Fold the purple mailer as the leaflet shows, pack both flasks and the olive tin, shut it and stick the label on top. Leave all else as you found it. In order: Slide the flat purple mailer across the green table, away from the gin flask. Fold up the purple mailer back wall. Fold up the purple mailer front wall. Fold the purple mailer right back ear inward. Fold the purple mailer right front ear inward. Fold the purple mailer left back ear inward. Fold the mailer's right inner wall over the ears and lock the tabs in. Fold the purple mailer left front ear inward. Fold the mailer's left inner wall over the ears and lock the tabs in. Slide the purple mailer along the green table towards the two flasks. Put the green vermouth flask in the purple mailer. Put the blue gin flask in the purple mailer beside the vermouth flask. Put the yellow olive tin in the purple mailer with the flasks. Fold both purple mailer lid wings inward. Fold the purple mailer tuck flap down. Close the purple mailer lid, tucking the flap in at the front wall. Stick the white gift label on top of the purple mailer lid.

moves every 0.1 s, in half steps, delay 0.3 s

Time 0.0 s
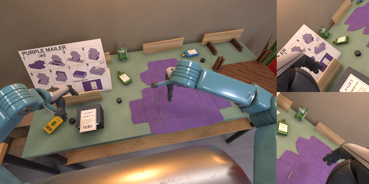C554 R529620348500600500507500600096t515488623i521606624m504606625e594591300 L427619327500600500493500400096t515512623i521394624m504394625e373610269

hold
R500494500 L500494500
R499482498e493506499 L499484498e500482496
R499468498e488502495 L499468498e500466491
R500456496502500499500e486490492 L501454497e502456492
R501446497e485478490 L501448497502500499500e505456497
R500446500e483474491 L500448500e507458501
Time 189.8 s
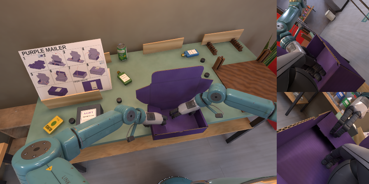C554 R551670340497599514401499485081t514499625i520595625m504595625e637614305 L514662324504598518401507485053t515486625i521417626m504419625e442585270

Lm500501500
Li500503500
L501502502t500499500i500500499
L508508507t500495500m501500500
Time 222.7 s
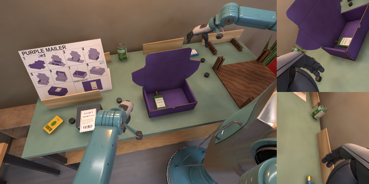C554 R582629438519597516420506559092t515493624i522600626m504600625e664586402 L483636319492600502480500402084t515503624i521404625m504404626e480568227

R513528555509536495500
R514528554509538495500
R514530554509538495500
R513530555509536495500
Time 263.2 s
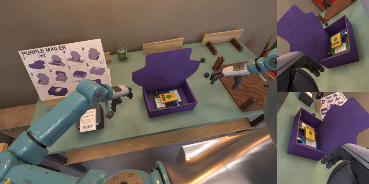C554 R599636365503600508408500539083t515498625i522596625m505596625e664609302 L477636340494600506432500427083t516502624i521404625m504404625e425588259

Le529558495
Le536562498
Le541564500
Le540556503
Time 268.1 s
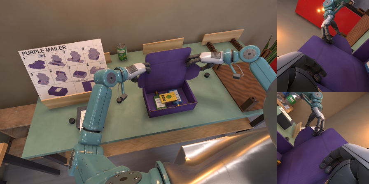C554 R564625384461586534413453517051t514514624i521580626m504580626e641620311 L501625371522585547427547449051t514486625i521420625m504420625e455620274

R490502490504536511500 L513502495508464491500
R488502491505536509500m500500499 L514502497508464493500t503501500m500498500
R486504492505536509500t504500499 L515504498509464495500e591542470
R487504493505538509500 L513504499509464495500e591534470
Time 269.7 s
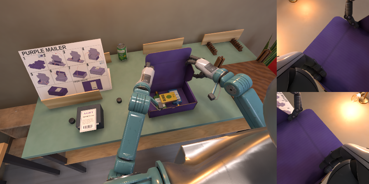C554 R562622379474577559443439555053t516512625i521580626m504581625e631633290 L505623368500576565469561427054t516488624i521420625m504418625e474634260

R528444496484488516500t499501500 L461474488477526504500t499499500
R516456505481502527500 L452490500469518506500t498500500
R510464510478510531500t499500500 L448500509465512508500
R511466512478512531500 L447504512465510508500
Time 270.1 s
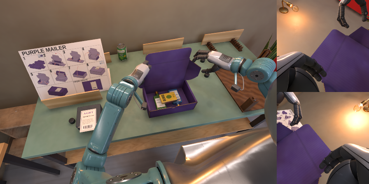C554 R568611376461580546436441548052t516513625i521580626m504581625e647623300 L500616363511584554451551430052t517487625i521420625m504419626e452621265

R511466512478512531500 L447506512464510506500
R510468510481514531500 L447506512463508507500
R510468510481514531500 L450506512464508509500
R506468510480512530500 L450506512465510508500
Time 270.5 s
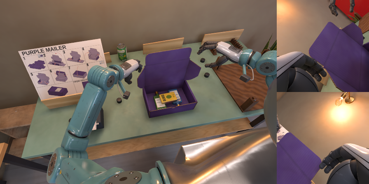C554 R570603378446576537454437563052t516513625i521580626m504581625e645624300 L488617364510595530442530424052t515487625i521420625m504419626e443610273

R492470511480512530500 L450508512465510508500
R469476510481512527500 L451508511468508509500
R436486508486508520500 L462506510473506506500
R413498505494504510500 L472504507480504505500
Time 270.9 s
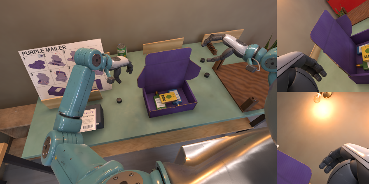C554 R570596380433567531475440576052t516513625i521580626m504581625e639627301 L477619365505600503436505424052t515487625i521420625m504419626e442600284

R419506502 L486502503
R441506501
R469502499500500500500e482500505
L500500500
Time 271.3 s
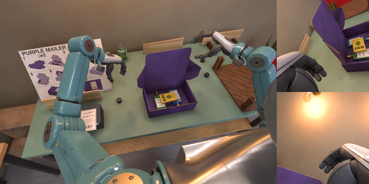C554 R554595381428563530483443580052t516513625i521580626m504581625e623629304 L470620366502599488433492426052t515487625i521420625m504419626e443595290

hold
R500500500
R496502500t500502500i500497500m500497500
R483516503t500505500i500495500m500495500e503500501
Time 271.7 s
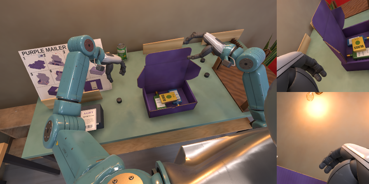C554 R550595381428563530483443580052t516513625i521580626m504581625e621629305 L471620366501599488433492426052t515487625i521420625m504419626e443595290

R470530508i500495500m500495500e505500502
R465532508t499505500i500495500m500495500e497502499
R469528506t499505500i500494500m500495500e496500500 L500500500
R481518504t500505500i500494500m501500500
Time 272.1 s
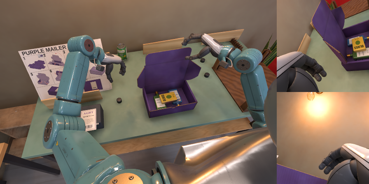C554 R547598382428563530483443580044t516517625i521576626m504576625e621629305 L470620366501599488433492426052t515487625i521420625m504419626e443595290

Rt500505500i500499500m500502500
Rt500506500
Rt500505500
Rt500506500
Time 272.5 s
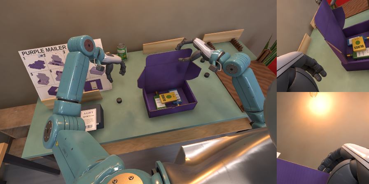C554 R543602382428563530483443580035t515522625i521571626m504574625e621629305 L470620366501599488433492426052t515487625i521420625m504419626e443595290

Rt500506500
Rt500505500
Rt500505500
Rt500505500
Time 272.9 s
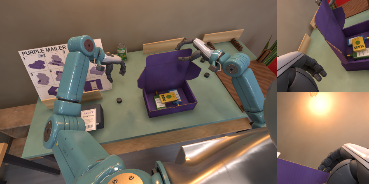C554 R543602382428563530483443580030t515529625i521572626m504576625e621629305 L470620366501599488433492426052t515487625i521420625m504419626e443595290

Rt500505500
Rt500505500
Rt500505500
Rt500505500
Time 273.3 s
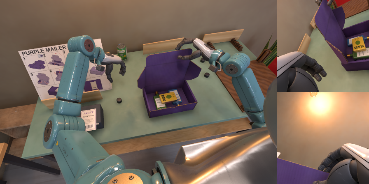C554 R543602382428563530483443580024t515535625i521572626m504576625e621629305 L470620366501599488433492426052t515487625i521420625m504419626e443595290

Rt500505499
Rt500509497i500492499m500496500
Rt500502500i500497500m500498500
Ri500495500m500495500
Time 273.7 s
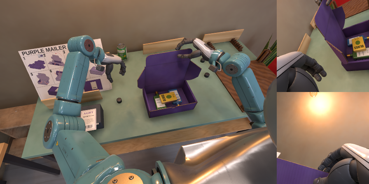C554 R543602382428563530483443580018t516541625i521572626m504576625e621629305 L470620366501599488433492426052t515487625i521420625m504419626e443595290

Ri500495500m500495500
Rm500495500
Ri500494500m500495500
R500500496i500499500m500495500
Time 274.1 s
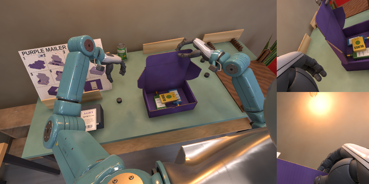C554 R543602382428563530483443580011t515543625i521566626m504571625e621629305 L470620366501599488433492426052t515487625i521420625m504419626e443595290

R503508480507500501500t500499500i500501500m500495500
R506516467515500503500m500495500
R507520468526500506500m500495500
R505520476533500506500m500495500
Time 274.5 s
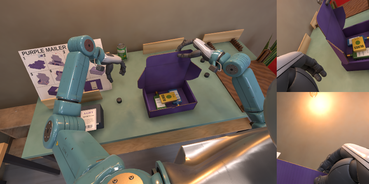C554 R543603381428562531484441579007t516542625i521564626m504564625e621630303 L470620366501599488433492426052t515487625i521420625m504419626e443595290

R505522484536500507500m500495500
R502526487537500509500m500495500
R502530495537500509500m500495500
R498536501536500507500m500495500
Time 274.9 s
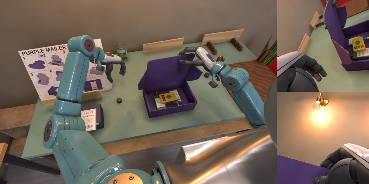C554 R544606376425550544487424564006t515542625i521566626m504558625e627634292 L470620366501599488433492426052t515487625i521420625m504419626e443595290

R497546515538500506500t499504498i500494498m500499499
R495554528536500507500t500517493i499484496m500496497
R493562541531500506500t501528486i499477493m501490495
R490564547525500504500t502529484i499479492m501485492
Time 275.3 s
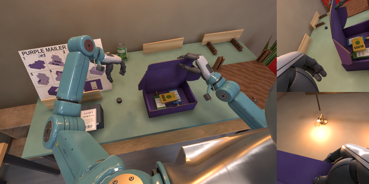C554 R544611376423530556492408539005t517541625i521569626m504555626e632633290 L471619366501599488433492426052t515487625i521420625m504419626e443595290

R488562553519500501500t500522487i499480492m501480489
R489566554511500499500t501522487i498478492m501482492
R489566550506500499500i498479492m500480491
R490560540501500497500t502523486
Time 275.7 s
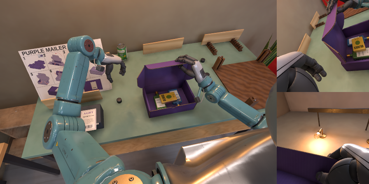C554 R543618384422513561498402517000t518552621i522564625m505563628e628630300 L471619366501599488433492426052t515487625i521420625m504419626e443595290

R495548524
R498538508
hold
hold
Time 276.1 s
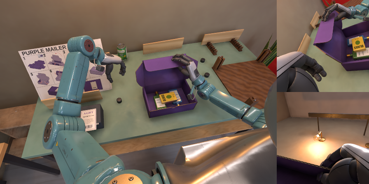C554 R541624392421506562500401510000t515552621i521564625m504569629e620627308 L470620366501599488433492426052t515487625i521420625m504419626e443595290

R500530500493500495500t503517490i499483494m500483494 Lt500503500i500497500m500497500
Rt501506497i500494498m500493498 Lt500506500i500494500m500495500
Rt500499500i500501500m501500500
Rt501498501m500499500
